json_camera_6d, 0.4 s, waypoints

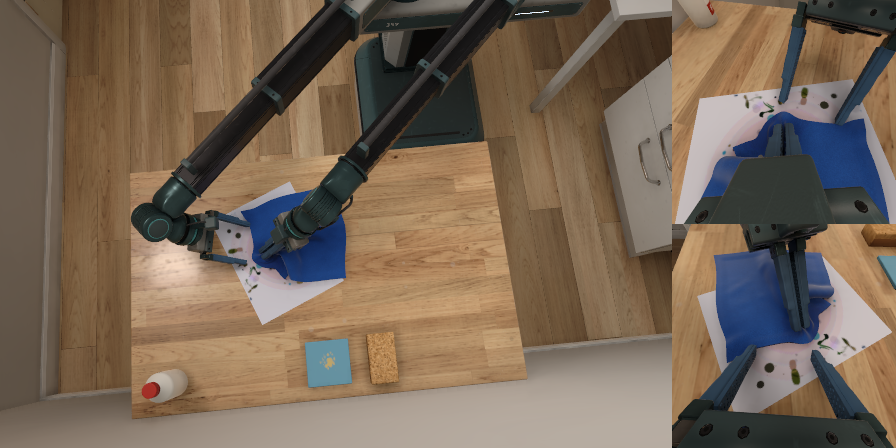R -222 44 1174, 63 20 75, -6 98 -21, 80. L -167 67 1167, -58 43 69, -44 -88 18, 4. Camera 1172, 0 -21 -98
{"right": {"position": [-0.222, 0.044, 1.174], "rotation": [0.778, -0.092, -0.622, -0.056, 0.975, -0.215], "gripper": 0.080}, "left": {"position": [-0.167, 0.067, 1.167], "rotation": [-0.689, 0.198, -0.697, -0.439, -0.879, 0.185], "gripper": 0.004}}

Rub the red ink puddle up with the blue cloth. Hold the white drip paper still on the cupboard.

{"right": {"position": [-0.222, 0.046, 1.176], "rotation": [0.782, -0.092, -0.616, -0.058, 0.974, -0.219], "gripper": 0.080}, "left": {"position": [-0.155, 0.036, 1.176], "rotation": [-0.692, 0.197, -0.695, -0.441, -0.877, 0.191], "gripper": 0.005}}
